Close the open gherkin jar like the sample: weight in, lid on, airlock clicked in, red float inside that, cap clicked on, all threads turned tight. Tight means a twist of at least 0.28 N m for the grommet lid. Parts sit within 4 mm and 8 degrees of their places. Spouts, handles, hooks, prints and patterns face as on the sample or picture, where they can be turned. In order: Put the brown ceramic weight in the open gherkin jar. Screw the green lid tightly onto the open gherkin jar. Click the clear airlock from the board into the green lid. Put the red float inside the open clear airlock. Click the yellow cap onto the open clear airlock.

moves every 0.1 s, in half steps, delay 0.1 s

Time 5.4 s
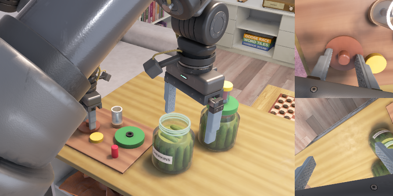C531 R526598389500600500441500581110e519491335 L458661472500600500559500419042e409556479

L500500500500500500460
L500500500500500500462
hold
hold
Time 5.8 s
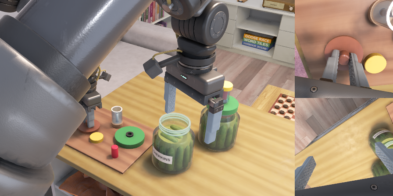C531 R526598388500600500441500581110e519491335 L458661472500600500559500419019e409556479

R500506503501504504500 L500494500
R498516507506512513500 L500486500
R497524510509518521500 L502474499
R499526511510524525500 L503464498
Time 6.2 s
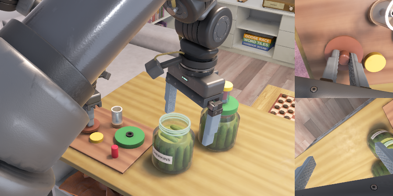C531 R525600390494600502446495584110e521493334 L458659472500600500559500419019e409555479

R499526511511526527500 L506452495500502500500
R496524511512526529500 L512444493500504500500
R494522512512526529500 L523440487500508500500
R497522512511526530500 L534440481500510500500e525462493
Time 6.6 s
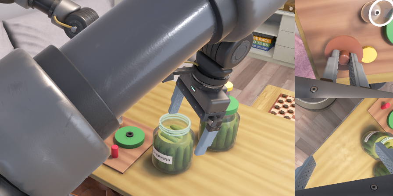C531 R525606392476596512464479591110e533502328 L460650471500600500557500418019e408550479

R498522514511526530500 L541446478500510500500e537460489
R498522514512526529500 L545452477500510500500e539468487
R497520515512526529500 L549458474500510500500e546474484
R497522512512526529500 L549464472500512500500
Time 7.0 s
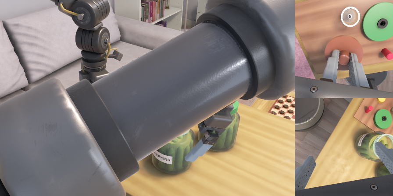C531 R524610395461588526486467593110e543514321 L468639466500600500551500414019e414543478

R498518514512526529500 L552466472500512500500
R500522513512526529500 L553470471500510500500
R501518514512526529500 L556468471500510500500
R501520514512526529500 L555470469500510500500
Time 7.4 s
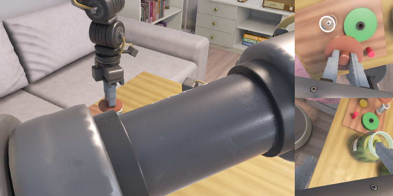C531 R524614398450577540511459591110e550526314 L479633461500600500545500410019e424539474

R500520516512526529500 L555470469500510500500
R500518516512526529500 L555470469500510500500
R501518514514526530500 L556468471500512500500
R503518513512526529500 L555470472500512500500
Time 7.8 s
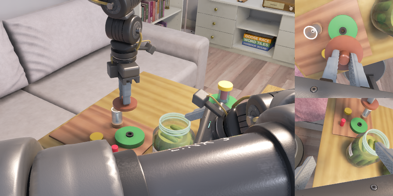C531 R524618402445562556536457583110e555541306 L490627454500600500538500407019e434536468

R503518513511526530500 L555470469500510500500e549480462
R501518514511526530500 L553470471502510499500e549478459
R503520513512528529500 L553468471502510499500e549480456
R506516513512528529500 L553470471500510500500e547472453
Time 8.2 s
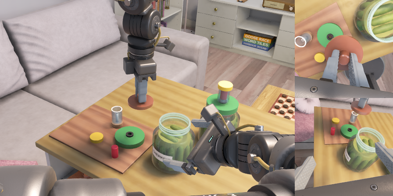C531 R525622404445545570559461571110e556556299 L502621449500600500530500405019e444532461

R503518513512526529500 L555472469500510500500e549468446
R506518513512526529500 L558472470500512500500e548474444
R506520513512526529500 L556478471500510500500e545488447
R506520513512526529500 L555486472499510498500e543496448
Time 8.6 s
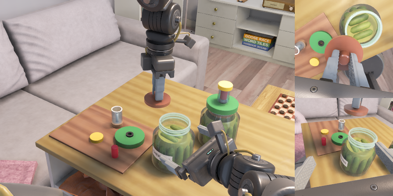C531 R526626407452529583578470555110e554571294 L513615442499600500523500403019e454526450

R506518513512526529500 L547496476500508497500
R507518512512526529500 L540506479502508499500
R506518511512526529500 L526518485500506500500
R506518511511526527500 L517528489500506500500
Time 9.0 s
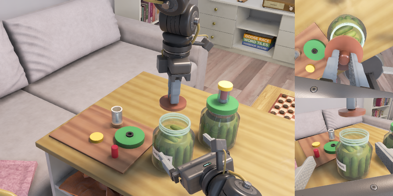C531 R527630410464513593591483538110e549586291 L523615438500600500517500401019e462527441

R507522512510526525500 L509530495
R507522512509522524500 L504524499
R505520509506516518500 L500516500
hold
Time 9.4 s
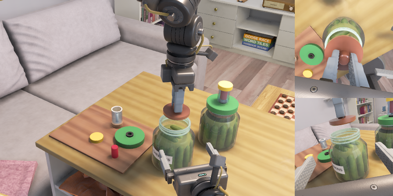C531 R529634412479501598598499521110e543598289 L524621437500600500515500401019e465531438

hold
hold
hold
L498512501
L498528501
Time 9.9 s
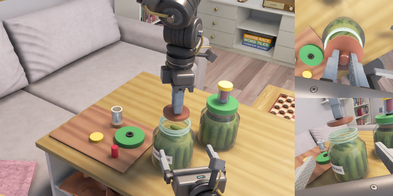C531 R529635412481500598598500519110e541601290 L524621437500600500515500401019e465532438

L498544501
L500552500
L500548500
L500536500
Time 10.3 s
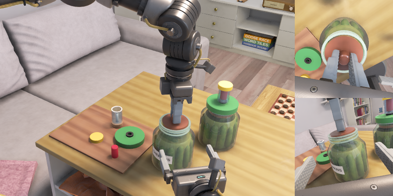C531 R529635412481500598598500519110e541601290 L524631437500600500515500401019e466538438

L500524500
L499520498
hold
L500504500
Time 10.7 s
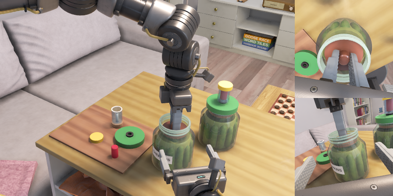C531 R529635412481500598598500519110e541601290 L524636437500600500515500401019e467542437

hold
hold
L500504500500500500521
hold
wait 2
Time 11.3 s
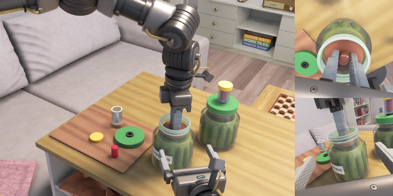C531 R529635412481500598598500519110e541601290 L524636437500600500515500401026e467543437

hold
hold
L500490500
L500474500
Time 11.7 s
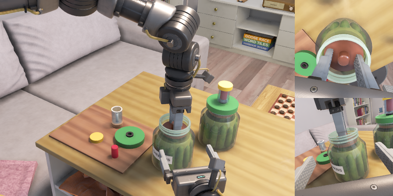C531 R529635412481500598598500519110e541601290 L524636437500600500515500401040e467543437

L500462500
L497460500
L497468500
L500484500
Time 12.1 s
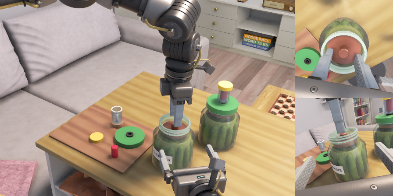C531 R529635412481500598598500519110e541601290 L524629437500600500515500401040e466539438

hold
hold
hold
L498480501500502500540
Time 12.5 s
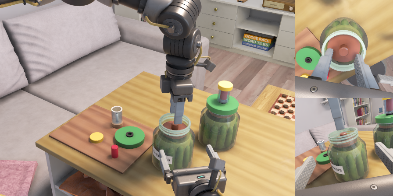C531 R529635412481500598598500519110e541601290 L524628437500600500515500401040e466537438

L497460502500502500540e492466503
L491442507500502500540e485452510
L479442512500504500540e478454520
L463460524500506500540e464464538
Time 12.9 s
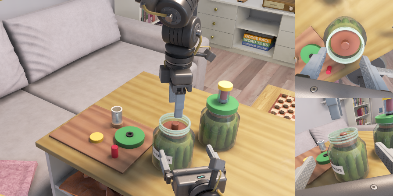C531 R529635412481500598598500519110e541601290 L523620438500600500514500401069e464532439

L448490534500506500534e455482553
L433526545498506501500e447500562
L427548550498506501500e444520567
L423564551500508500500e442530566
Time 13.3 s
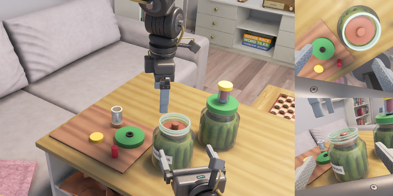C531 R529635412481500598598500519110e541601290 L512620445500600500509500400110e456527449

L428570547500508500500e446534558
L434578542500508500500
L443584537500508500500
L455592530500508500500
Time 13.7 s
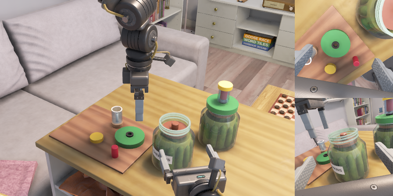C531 R529635412481500598598500519110e541601290 L498635454500600500504500400110e445534461

L470588521500506500500
L485572510500504500500
L494550502500504500500
L497526500e508510497
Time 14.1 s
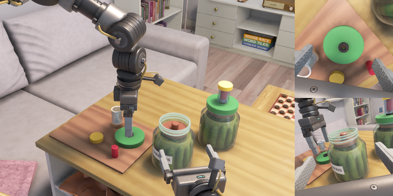C531 R529635413481500598598500519110e541601290 L492651458500600500500500400110e441546464

L500508500e503502498
Le502498499
hold
L500502500
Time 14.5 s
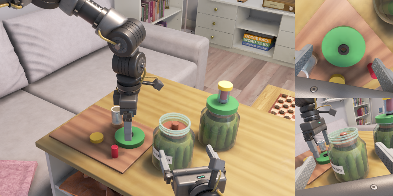C531 R529635412481500598598500519110e541601290 L492653458500600500499500400110e442548464

L500514500
L500526500
L500538500
L500542500
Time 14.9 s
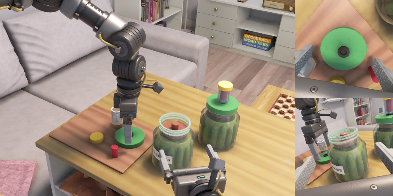C531 R529635412481500598598500519110e541601290 L492657458500600500499500400110e443550464

L500536500
L500526500
L500514500
hold
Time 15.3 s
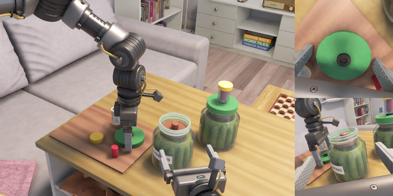C531 R529635412481500598598500519110e541601290 L492664458500600500499500400110e444555462

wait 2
L500498500500500500460
L500498500500500500460
L500500500500500500460
L500500500500500500460
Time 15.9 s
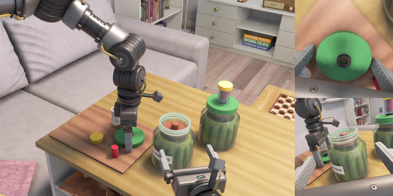C531 R529635412481500598598500519110e541601290 L492664458500600500499500400099e444556462

L500500500500500500460
L499500498500500500490
L499488498500500500490
L500468500500500500490
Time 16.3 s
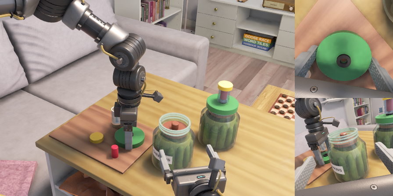C531 R529635412481500598598500519110e541601290 L492664458500600500499500400092e444556462

L503440500500498500500e493454508
L503412498500496500500e490434510
L508394494500494500500e492426503
L514386489500494500500e494422499
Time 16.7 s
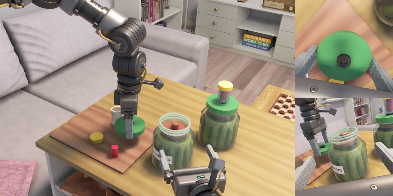C531 R529635412481500598598500519110e541601290 L493650458500600500500500400092e442548464

L524390481498492501500
L537392476500492500500
L554404465501492502500
L570422453501492502500
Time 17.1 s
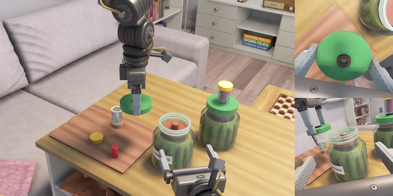C531 R529635413481500598598500519110e541601290 L498628454501600500506500400092e442533462

L582446443498492501500
L591470438500492500500e576490419
L587496442500494500500
L573520450502494499500
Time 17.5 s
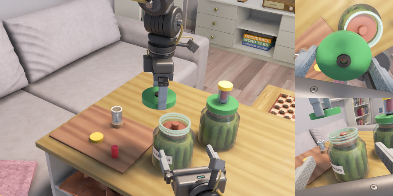C531 R529635412481500598598500519110e541601290 L516618443500600500512500401092e455528450

L546538468
L524544486500496500500
L509536498
L500518500
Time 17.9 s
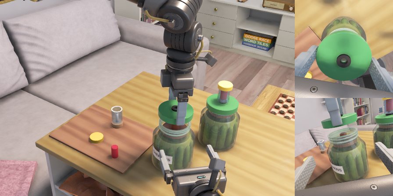C531 R529635412481500598598500519110e541601290 L524625437499600500515500401092e466534438

L500504500500500497500
hold
hold
hold
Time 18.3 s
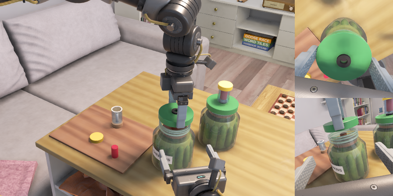C531 R529635412481500598598500519110e541601290 L524626437500600500515500401092e466536438

R496502521500500500486 L498510501
R491504543 L497520500
R483504572 L498524501
R482506590 L501520502
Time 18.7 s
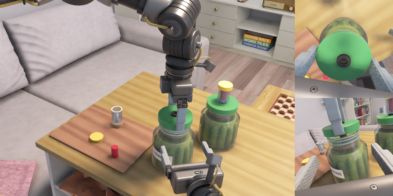C531 R528636418481500598598500519096e540602293 L524629437500600500515500401092e466537438

R481504592 L500518500
R484502579 L499518498
R489506554
R493508536 L500506500
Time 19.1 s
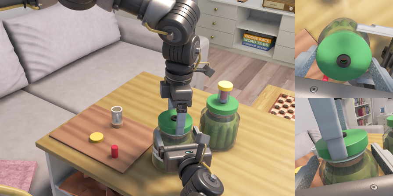C531 R524636435480500598598500520096e534604310 L524632437500600500515500401092e466540438

R498508517
R499504506
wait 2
R500506500
R500508500
R501510502
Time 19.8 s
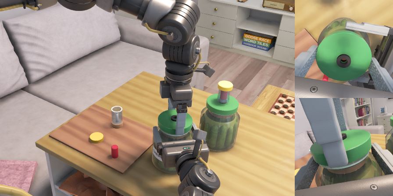C531 R524637438480500598598500520096e531605315 L524632437500600500515500401092e466540438

hold
hold
R501510502497500500460 L500506500500522500500
R501510502497500500460 L500506500500546500500
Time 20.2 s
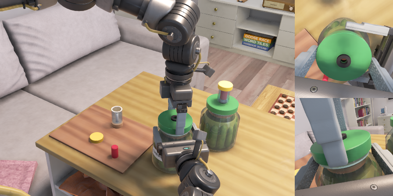C531 R524637438480499598598500520096e530605315 L524632437500600500514500401092e466540438

R501510502497500500460 L500506500501576502500
R500510500500500500460 L500506500501596502500
R500510500500500500490 L500506500500606500500e502494496
R500510500500500500490 L500506500500610500500e500498500
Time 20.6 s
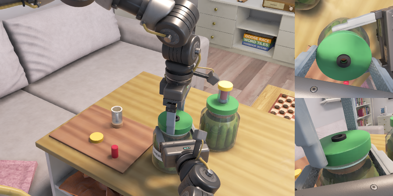C531 R524637439480499598598500520083e531605315 L524632437500600500460500408092e467538437

R500510500500500500490 L500506500500612500500e500500500
L500506500500610500500e500500500
L501506502502608499500e500502500
L501504502502610499500e498504504
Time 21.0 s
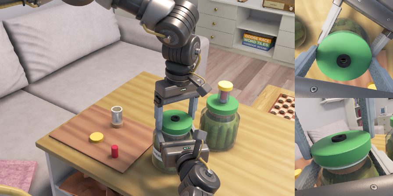C531 R524637439480499598598500520083e530605315 L524632437500600500407500462092e467537437

L501504502502610499500e498506504
L501504502502610499500
L501504502502610499500e500500500
L501504502502608499500e500502500
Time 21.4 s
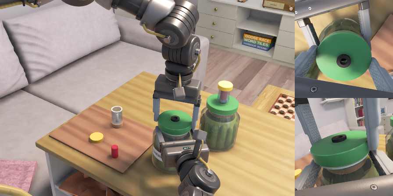C531 R524637439480499598598500520083e530605315 L524633437500600500407500537092e467537437

L504504502500608500500e500506503
L504504502500610500500
L504504502500610500500e500498500
L503504500500608500500e500500500
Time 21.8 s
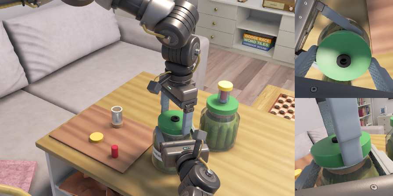C531 R524637439480499598598500520083e530605315 L524633437500600500459500591092e467537436

L503502500500610500500e498504504
L503502500500610500500e498502504
L504502499500608500500e502504499
L504502499500608500500
